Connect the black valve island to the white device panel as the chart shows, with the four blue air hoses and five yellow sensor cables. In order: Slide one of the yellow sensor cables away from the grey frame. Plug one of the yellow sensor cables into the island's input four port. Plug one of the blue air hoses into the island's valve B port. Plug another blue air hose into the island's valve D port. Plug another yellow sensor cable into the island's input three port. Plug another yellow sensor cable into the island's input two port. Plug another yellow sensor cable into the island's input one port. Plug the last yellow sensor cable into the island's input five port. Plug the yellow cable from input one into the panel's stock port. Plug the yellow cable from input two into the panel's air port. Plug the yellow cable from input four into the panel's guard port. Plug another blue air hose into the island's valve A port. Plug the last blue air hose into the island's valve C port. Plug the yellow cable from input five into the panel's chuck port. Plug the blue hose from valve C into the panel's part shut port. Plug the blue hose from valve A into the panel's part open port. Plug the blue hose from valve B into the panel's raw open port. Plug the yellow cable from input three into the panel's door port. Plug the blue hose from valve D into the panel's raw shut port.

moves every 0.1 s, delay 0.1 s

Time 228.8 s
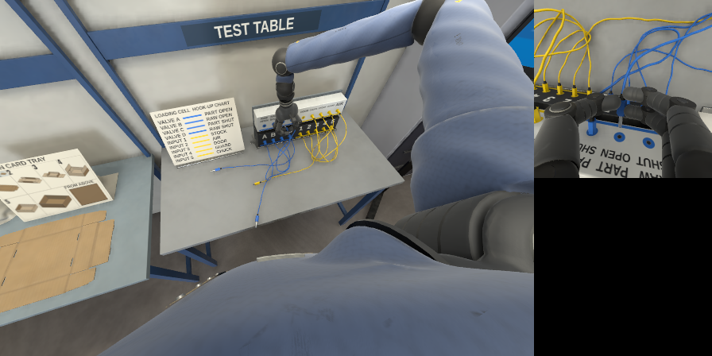C558 R527669429514599506406515468003t500485660i515509661m485512661e601535380 E483557

R496498506
R497498505501500500500
R497498504
R498498504
R498498504
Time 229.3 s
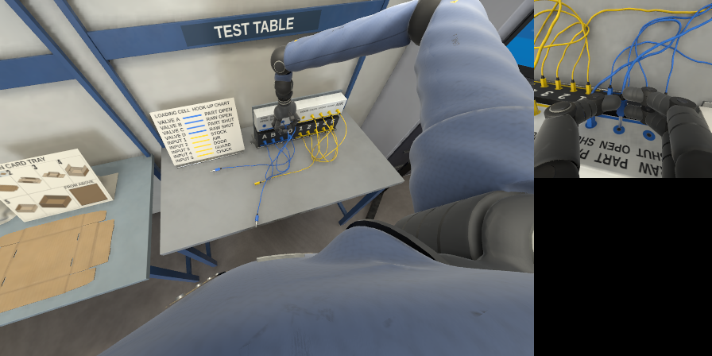C558 R525669432513599508406515469003t500485660i515509661m485512661e599536381 E483557

R498498504
R498498503
hold
hold
hold
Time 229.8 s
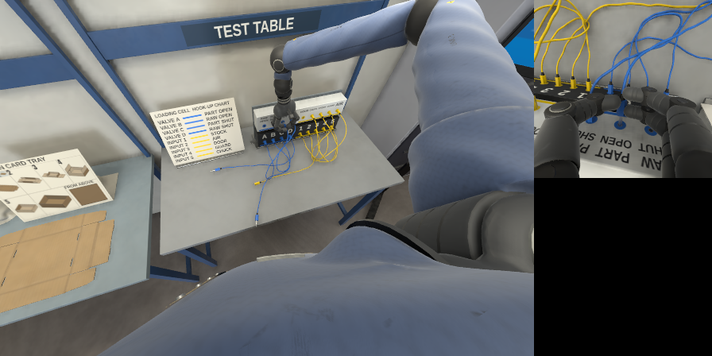C558 R524669435513599508406515469003t500485660i515509661m485512661e598536382 E483557

R498498503
R496498507e491500503
R496498508
R495498510
R496499509
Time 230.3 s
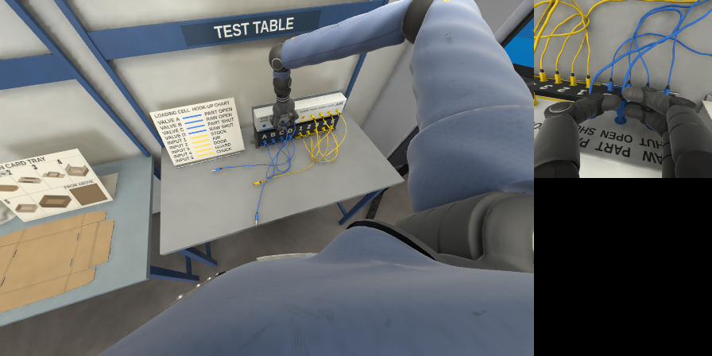C558 R523669438513599508406515469003t500485660i515509661m485512661e596535382 E483557

R495498511
R495498514
R495498513
R496498508
hold
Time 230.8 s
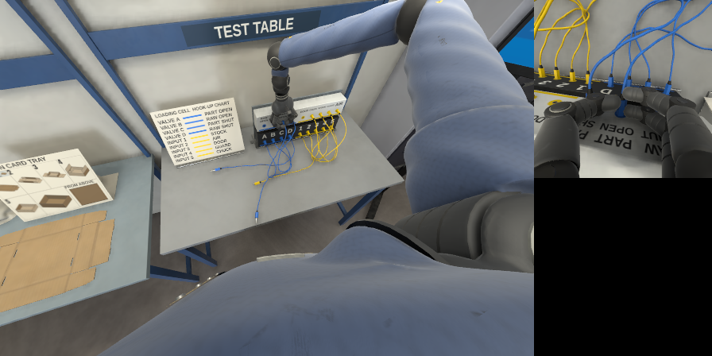C558 R522669442514599507406515469003t500485660i515509661m485512661e592536384 E483557

R497498505
R498498503
R499498501
R499498500
hold
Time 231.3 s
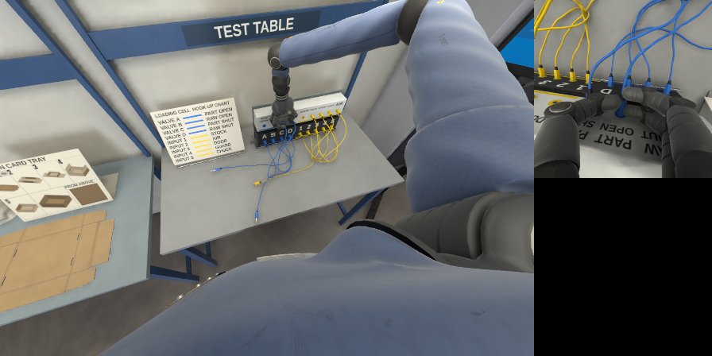C558 R523669441513599508406515469003t500485660i515509661m485512661e593536384 E483557

R498498500
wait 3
R499498499t500521485i500484489m500481489
R499498498t500509492i500496494m500493494
R499498497500500499500t500495499i500510499m500507498
Rt500490501i500515500m500512499
R499496498t500488502i500516501m500513500
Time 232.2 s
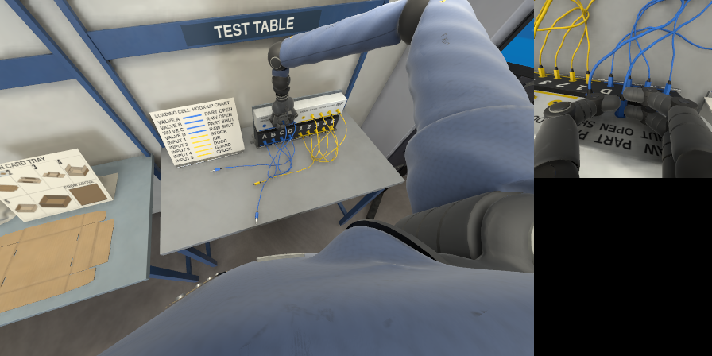C558 R523669441513599508406515469003t500485659i515509660m485512661e593536383 E483557

R500495498501500499500t500491500i500509501m500508501
R500495498t500497499i500503500m500502500
R499493498t500501499
R499485496
R499476492e502487498
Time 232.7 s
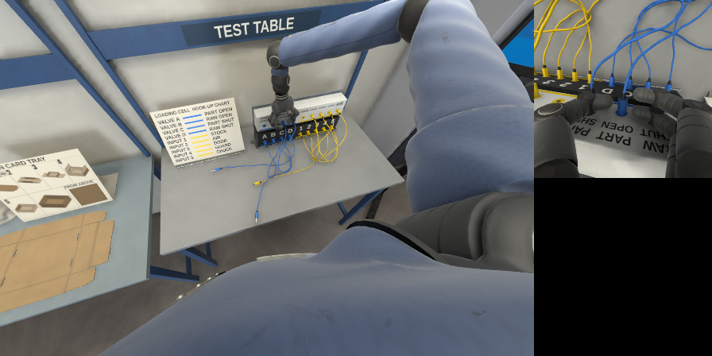C558 R523667440515599508406517469028t500474659i515524660m485524660e593535383 E483557

R495470482500496500500
R491469470500491500500
R487482457499483500500
R484496449498475501500
R483505448498470501500e510499496
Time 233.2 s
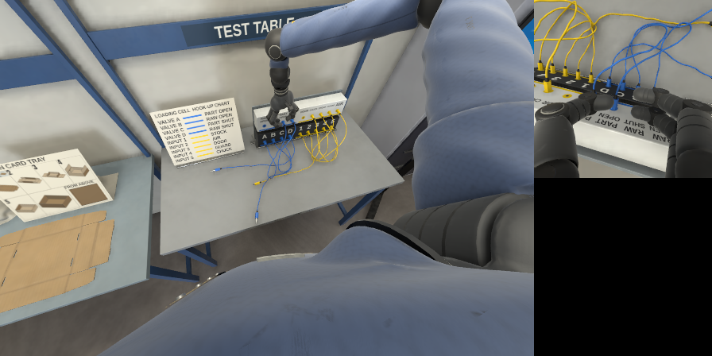C558 R520655431513599510410517460026t500475659i515524660m485524660e599527380 E483557

R484508450498468501500e508500497
R485510453497467501500e510503497
R486511455497467502500e510505497
R487513457497466502500
R488514460497466501500
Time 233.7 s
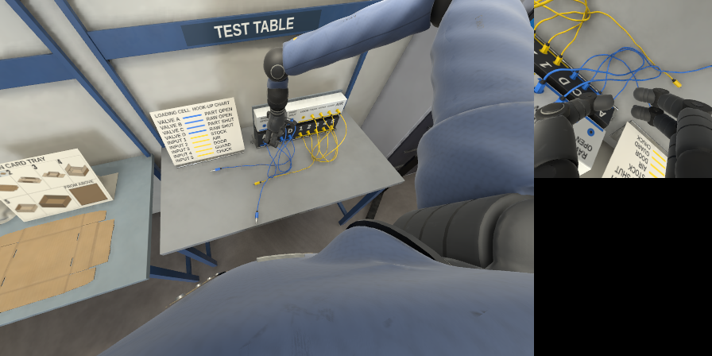C558 R511659402504599513453513413026t500475659i515524660m485524660e603526379 E483557

R488517462497466501500
R488518463498466501500e498511502
R489519463498466500500
R489519464497466500500
R489519464497467500500
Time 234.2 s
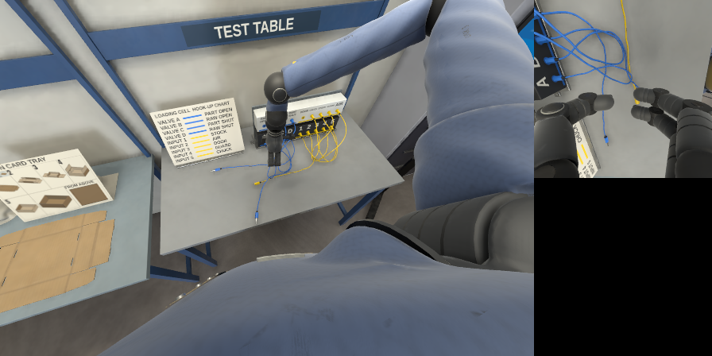C558 R505668384497600509510509401026t500475659i515524660m485524660e601531380 E483557

R488518463498467500500e485511506
R488517462498466499500
R487517460498466499500
R486515458498467499500
R486513456499468498500e468511509
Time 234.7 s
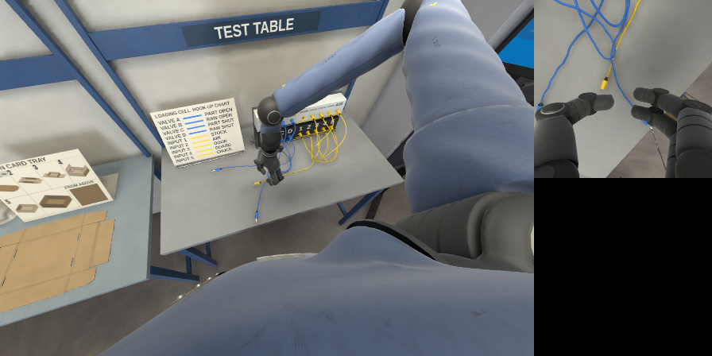C558 R498679364495600502568505427026t500475659i515524660m485524660e590538384 E483557

R485513453499469498500e459511509
R485513452499471498500e458513509
R486513458499477499500e461515507
R488514464499483499500
R492514473499489499500
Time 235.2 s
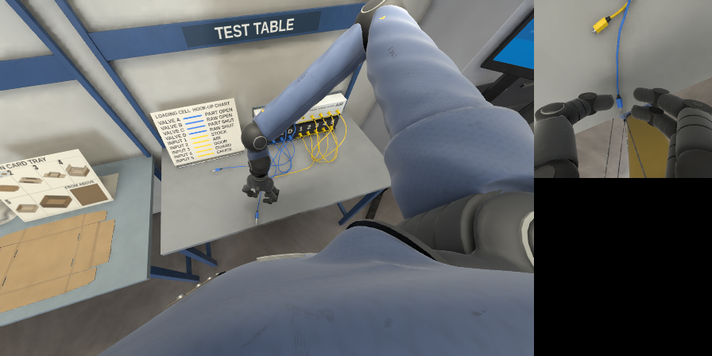C558 R490689338499600498598501480026t500475659i515524660m485524660e567545389 E483557

R495510482500494500500
R497506490
R499502494
hold
hold
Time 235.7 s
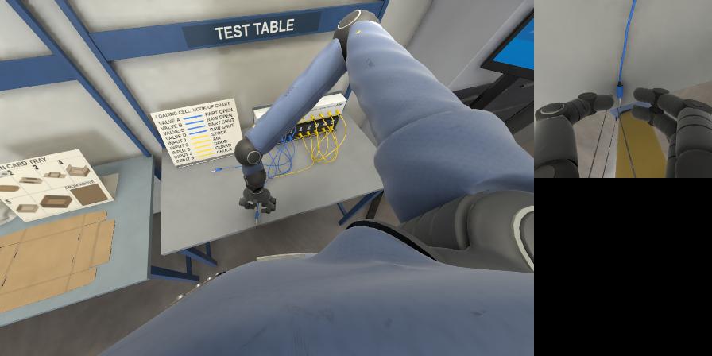C558 R488694329500600497600500491026t500475659i515524660m485524660e558551390 E483557

hold
R498504499500499500500e506509499
R497509499501499500500e508520499
R496515499502499500500e507529498
R496518499502498500500e503528497
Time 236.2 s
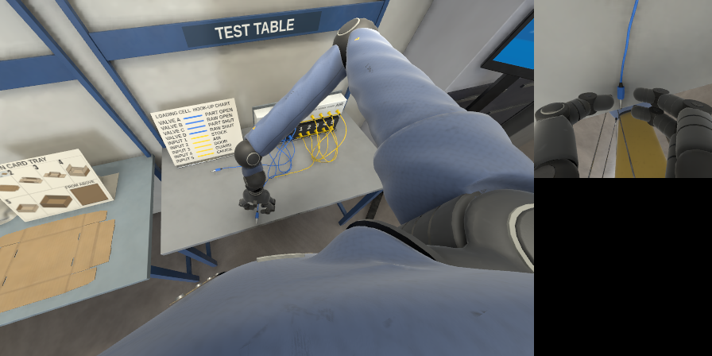C558 R487697329500600498600500492026t500475659i515524660m485524660e559555390 E483557

R496521499e498522497
R497521498501499500500
R498518499501499500500
R499513499
R500508498
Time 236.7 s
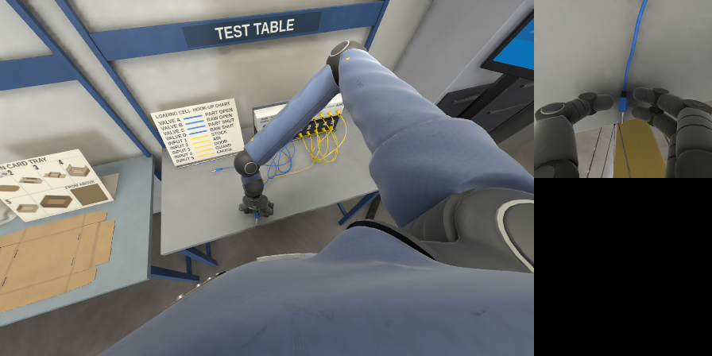C558 R486708329500600499600500495026t500475659i515524660m485524660e558567389 E483557

R499504499
R499501499
hold
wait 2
Rt500505500i500495500m500495500
hold
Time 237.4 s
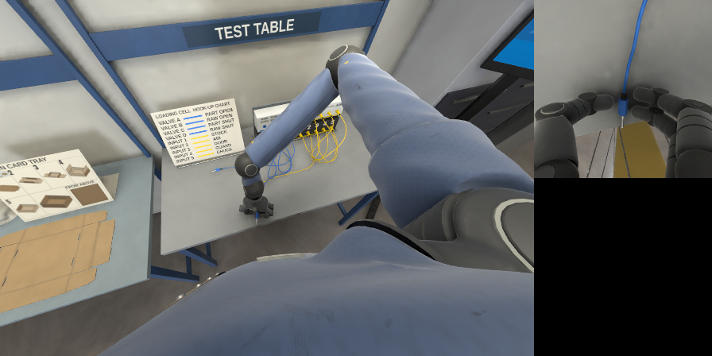C558 R486711329500600500600500495026t500475659i515524660m485524660e558569389 E483557

R500499499499500500500i500495500m500495500
Rt500503500i500495500m500495500
Rt500503500i500495500m500495500
R499499498t500503500i500495500m500495500
R499499498499500500500t500504500i500495500m500495500
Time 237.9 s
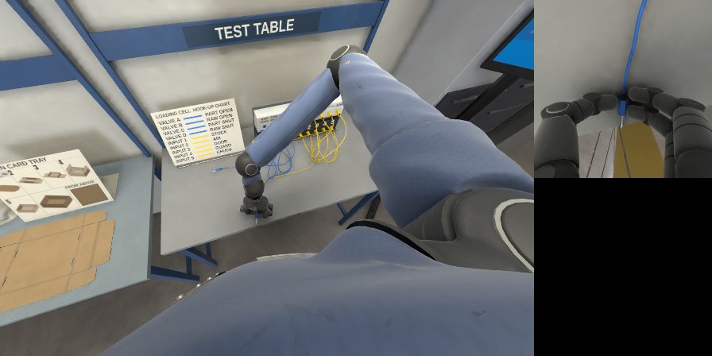C558 R486711329500600499600500495012t500481659i515516660m485516660e559569389 E483557

Rt500504500i500495500m500495500
R500499499500500500500t500504499i500495499m500495500
Rt500499499i500494499m500500499
Rt500504497i500497498m500496497
R499498499t500513492i500491495m500489494
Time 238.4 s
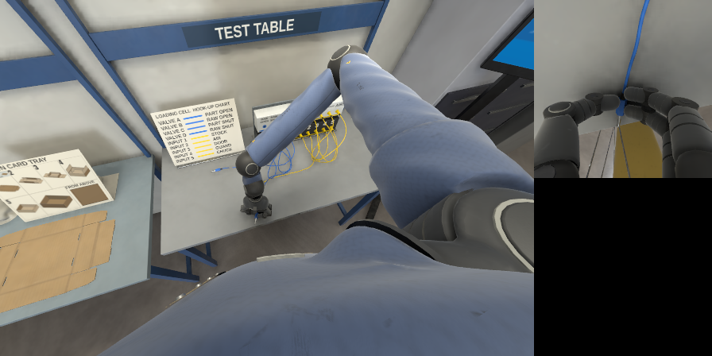C558 R486711329500600498600500495005t500483659i515510660m485513661e559569389 E483557

R499494499t500521487i500486491m500483491
R500487499t500522485i500484490m500481489
R504478501t500522484i500483489m500480488
R509470505i500482489
R519463511t500522484e531465500
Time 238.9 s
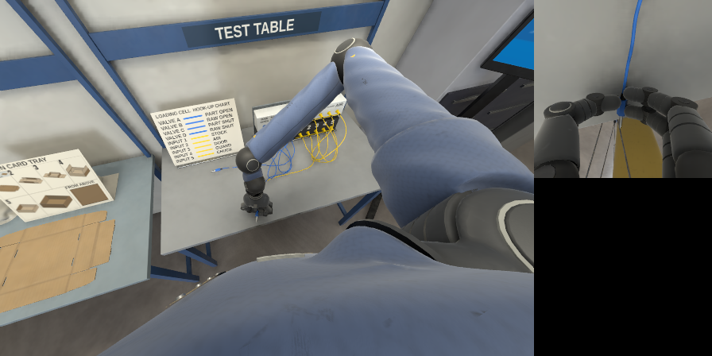C558 R487705329499600498600500495004t500485659i515510660m485513661e561565389 E483557

R529460518
R536460523
R540462526500501499500
R538463528500507499500e564464483
R534464529500514499500e559467480
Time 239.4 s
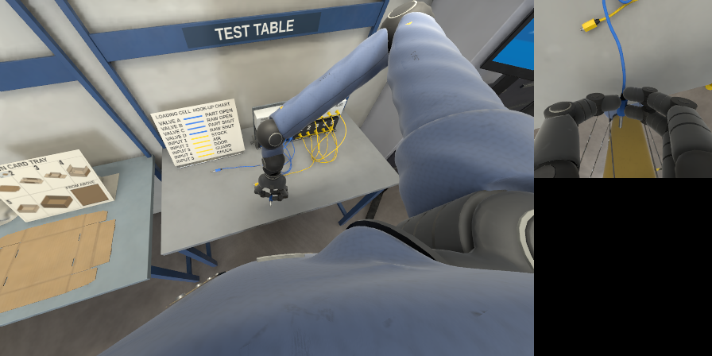C558 R503685340499600498600501494003t500485659i515509661m485513661e586546386 E483557

R527467528500522499500e554475479
R521470528500528499500e546480480
R515473528500531499500e535481483
R511474528500532500500e527484484
R508476527500533499500
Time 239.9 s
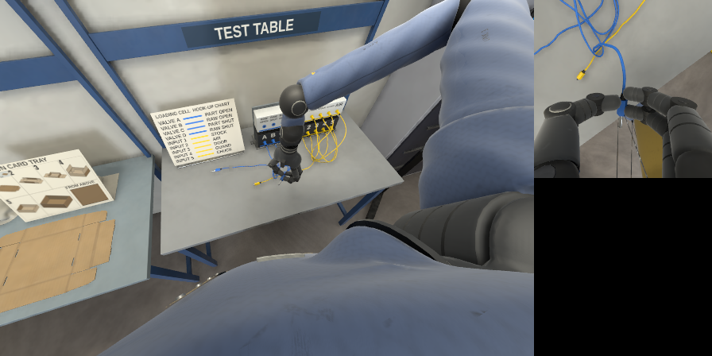C558 R518666358498600499585501447003t500485659i515509661m485513661e612531376 E483557

R506478526500533499500
R503479526500533500500
R502480526501533500500e511492492
R500483527501533499500e505491496
R498485527500532499500e502494498
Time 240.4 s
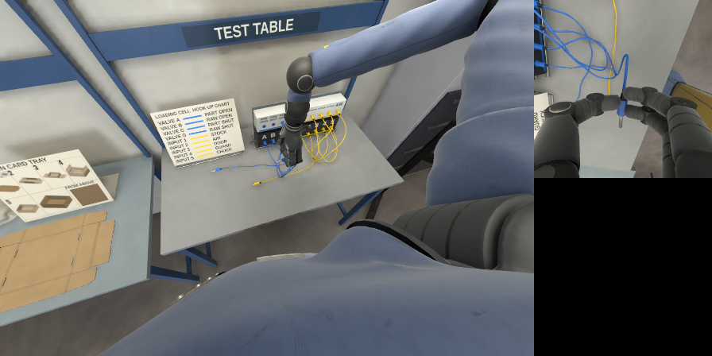C558 R521656372497600500543501410003t500485659i515509661m485513661e621525370 E483557

R495488529501533500500e499498500
R492492529501533499500e495500504
R489497529501533499500e487503508
R485501528501533500500e485505509
R482504527501533500500e481508511
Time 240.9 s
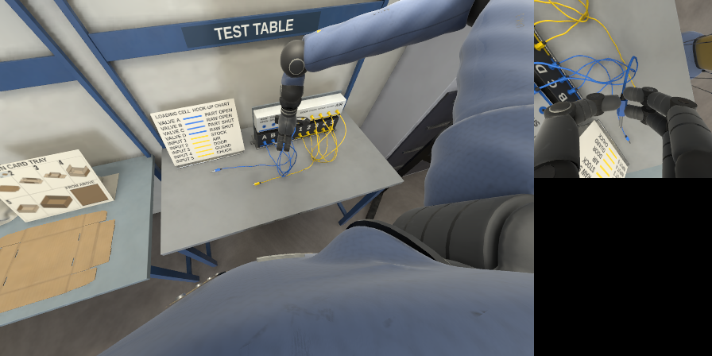C558 R518651388499600501481501402003t500485659i515509661m485513661e617524372 E483557

R481508527501532500500e479510512
R481512527501532500500e479513512
R481514528501532500500e478515512
R481517529501531499500e475517513
R482519529501530499500e476518512
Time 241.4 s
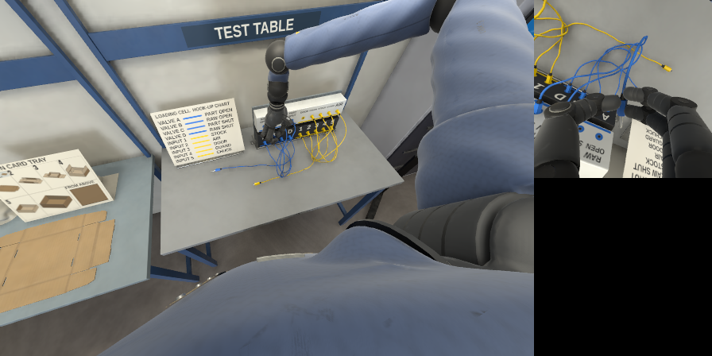C558 R509657404500600502427501432003t500485659i515509661m485513661e604528378 E483557

R485521527501525500500e479519510
R489520523502518500500
R493516517502511500500
R495512512
R497506507
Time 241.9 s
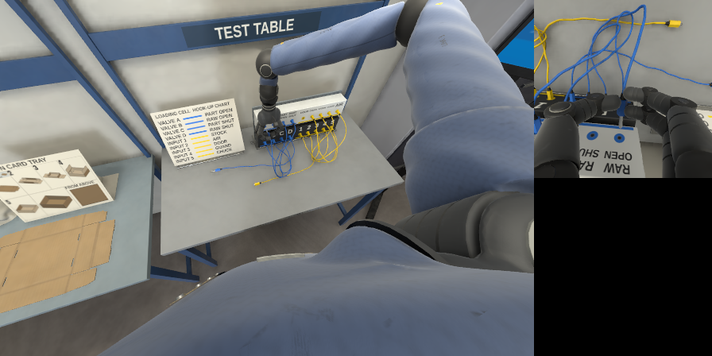C558 R502669419502600502405503468003t500485659i515509661m485513661e593537383 E483557

hold
R499499499
hold
hold
hold
R498498502500501500500
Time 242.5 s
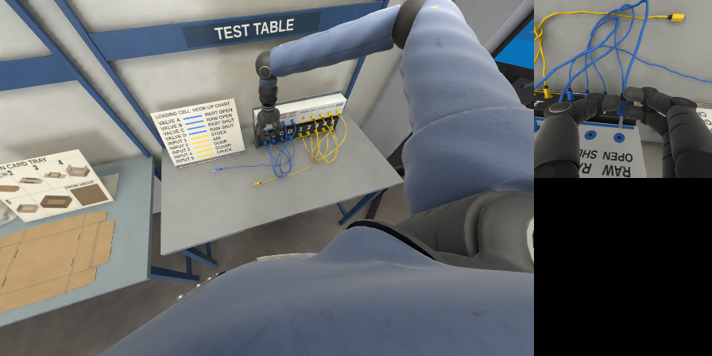C558 R501670420502600503405502467003t500485659i515509661m485513661e591539384 E483557

R497498506
R496497507500501500500
R496497506501501500500
R496498505
R497498504
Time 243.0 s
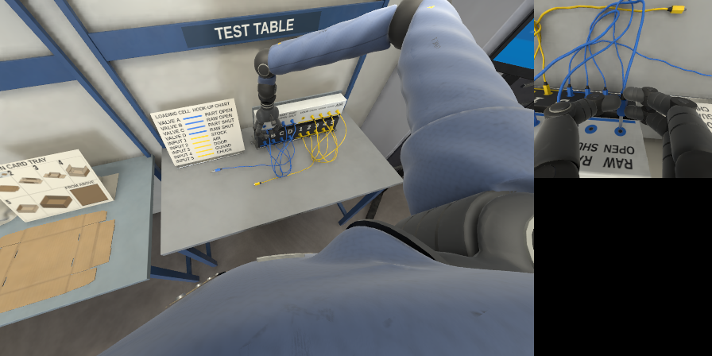C558 R500670424502600503405502469003t500485659i515509661m485513661e590539384 E483557

R498498504
R498498504
R498499503
R498498503
hold
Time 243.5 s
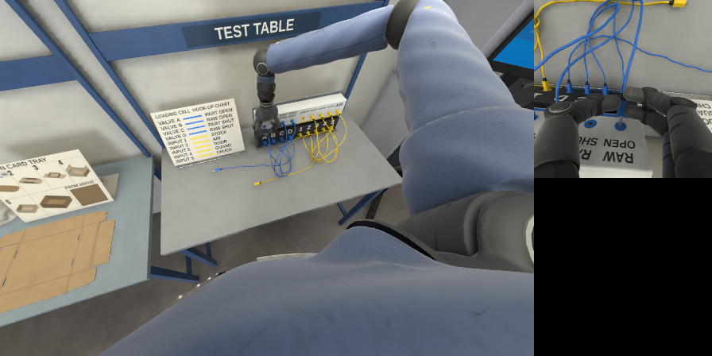C558 R499670427502600503405502469003t500485659i515509661m485513661e588539385 E483557

R499498499
hold
hold
R498498503
R497498507
R496498508e492500502
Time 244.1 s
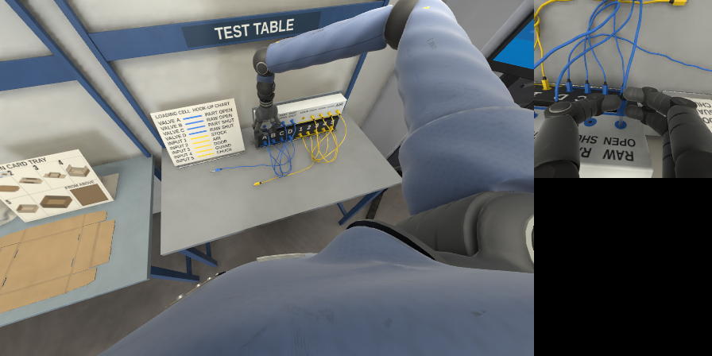C558 R499670428502600503405502469003t500485659i515510661m485513661e587539385 E483557

R496497510e491498502
R496498510
R495497511
R495497513
R495498512
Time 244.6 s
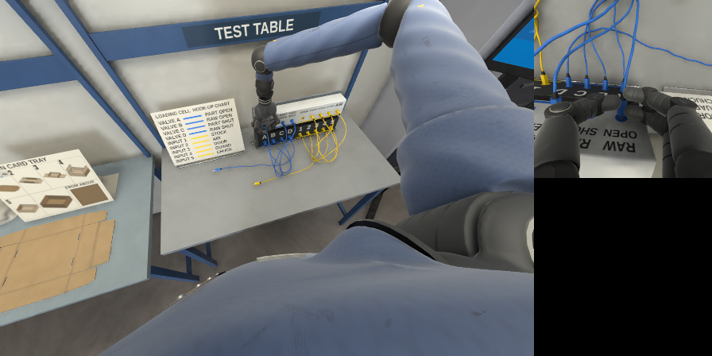C558 R497670433502600503405502469003t500486659i515509661m485513661e584539387 E483557

R497498508
hold
R498498505
R498498503
R499498501
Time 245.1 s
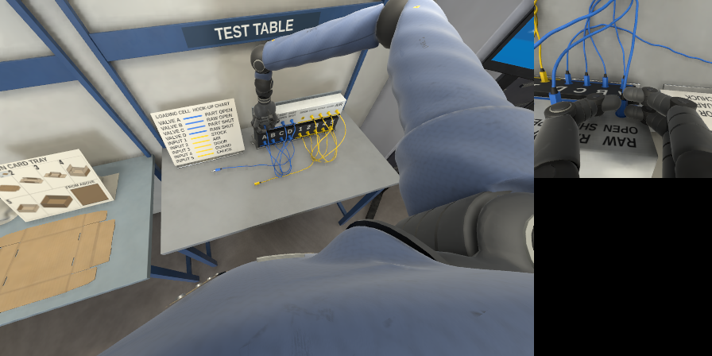C558 R497670434502600503405502469003t500486659i515509661m485513661e582539387 E483557

R499498500
hold
hold
R499498498t500520486i500485489m500481489
R500498497t500508492i500496494m500493494
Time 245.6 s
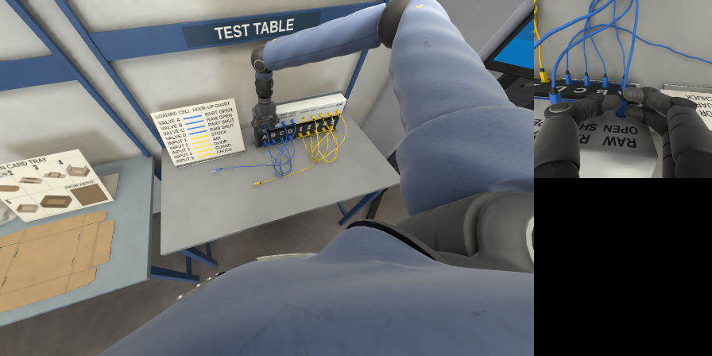C558 R497670433502600503405503469003t500486659i515509661m485513661e583539386 E483557

R500497496t500495498i500509498m500506498
R500497496500500499500t500489501i500514499m500510499
R499496497t500488502i500515501m500511500
R499496498t500492501i500509501
R499495499501500499500t500498500i500503501m500503501
